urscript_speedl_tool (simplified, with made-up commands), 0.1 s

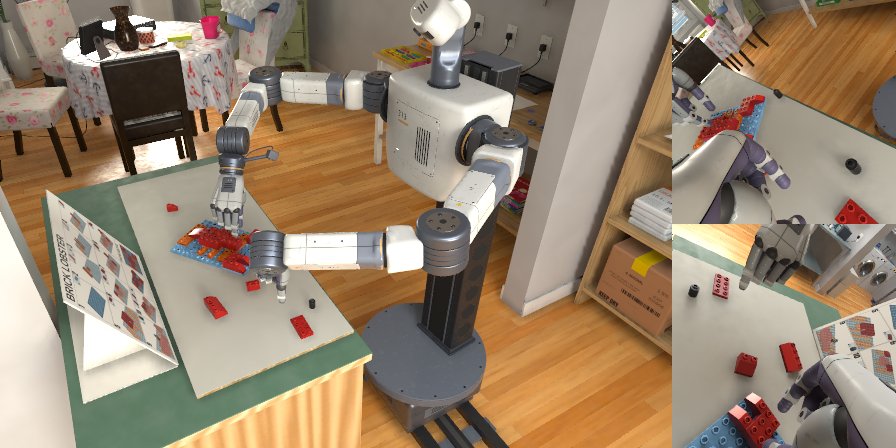R -258 771 1058, -2 100 0, -7 0 -100, 16, tips 15 25 124, 15 69 126, 6 44 74, -10 41 66, -22 39 60. L -129 794 849, 0 100 0, 14 0 -99, 16, tips 15 -25 125, 16 -68 125, 6 -43 74, -10 -40 66, -21 -39 60. Base. Camera 888, 0 58 81, 100 1 0

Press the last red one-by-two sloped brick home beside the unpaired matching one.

right: speedl(in_tool([-0.205, -0.182, 0.031, -0.02, -0.17, -0.31]), a=5)
right: rq_move(213)
right: set_thumb([0.000, 0.000, 0.000])
right: set_index([0.000, 0.000, 0.000])
right: set_middle([0.000, 0.000, 0.000])
right: set_ring([0.000, 0.000, 0.000])
right: set_little([0.000, 0.000, 0.000])
left: speedl(in_tool([0.069, -0.007, 0.022, 0.00, 0.00, -1.28]), a=5)
left: rq_move(211)
left: set_thumb([0.000, 0.000, 0.000])
left: set_index([0.000, 0.000, 0.000])
left: set_middle([0.000, 0.000, 0.000])
left: set_ring([0.000, 0.000, 0.000])
left: set_little([0.000, 0.000, 0.000])
set_base([0.000, 0.000, 0.00])
